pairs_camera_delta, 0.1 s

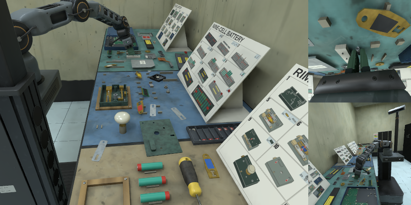R -142 -312 1298, 29 78 55, -23 -50 83, 8. Base. Camera 1225, 4 -86 -51

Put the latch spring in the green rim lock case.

position x=+1 y=-9 z=-6 rotation rx=+0.0 ry=+0.2 rz=+0.1 grip=-8 | base forward=+0 left=+0 turn_left=+0.0
